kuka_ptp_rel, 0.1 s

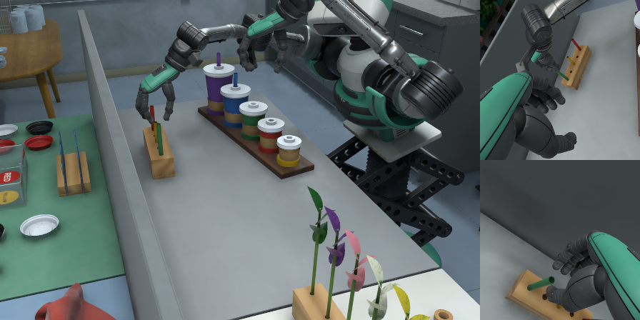R joints 127 -2 -93 43 -102 74 -132, 729 46 951, 0 0 -100, 100 -1 0, 24, tips 15 27 125, 21 66 126, 4 67 125, -12 68 121, -27 70 110. L joints 150 60 -86 97 117 -87 1, 498 204 1112, 1 0 -100, -71 70 0, 44, tips 15 -17 124, 21 -76 126, 4 -76 125, -12 -77 122, -28 -79 110. Torso joints 102. Base. Camera 922 1284 1495, -28 -83 -48, -95 32 0

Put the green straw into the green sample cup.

R: PTP_REL {A1 -0.64, A2 0.48, A3 -0.43, A4 1.05, A5 -0.43, A6 -0.62, A7 0.81}
R: GRIP(15.4)
R: SET_thumb({thumb_x 0.1, thumb_y 1.9, thumb_z 0.0})
R: SET_index({index_x 0.0, index_y -3.1, index_z 0.1})
R: SET_middle({middle_x 0.0, middle_y -2.4, middle_z 0.0})
R: SET_ring({ring_x 0.0, ring_y -1.9, ring_z 0.0})
R: SET_little({little_x -0.1, little_y -2.7, little_z 0.0})
